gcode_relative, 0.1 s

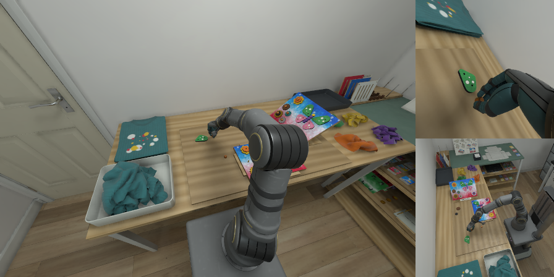R 535 -22 88, 1 0 -100, 95 32 1, 8, tips 14 28 104, 18 48 105, 3 49 106. Base. Camera 17 139 624, 67 -17 -72, -25 -97 0

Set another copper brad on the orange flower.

G91 G1 X-13.4 Y-19.7 Z-0.2 A0.0 B0.0 C0.0 S0.0
